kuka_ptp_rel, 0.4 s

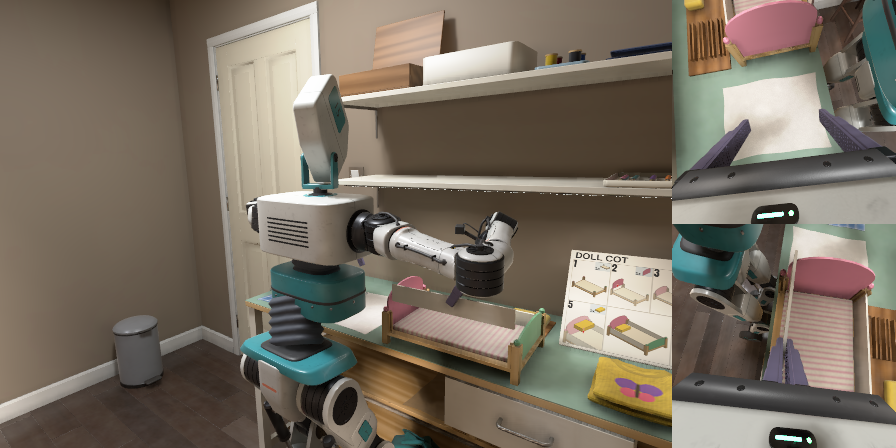R joints 100 113 -95 130 -62 87 -74, 237 -338 179, -1 49 -87, 100 4 1, 5. L joints 82 62 -77 133 -80 73 -20, 330 120 177, 0 -42 -91, -100 0 0, 128. Torso joints 329. Base. Camera -780 -841 610, 72 67 -18, 67 -74 -4

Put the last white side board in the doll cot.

R: PTP_REL {A1 1.19, A2 4.15, A3 -1.57, A4 2.33, A5 -0.97, A6 1.01, A7 -1.45}
R: GRIP(0.2)
L: PTP_REL {A1 -0.29, A2 0.03, A3 -0.21, A4 0.09, A5 -0.42, A6 -0.25, A7 -0.02}
SET_torso({t1 2.5})
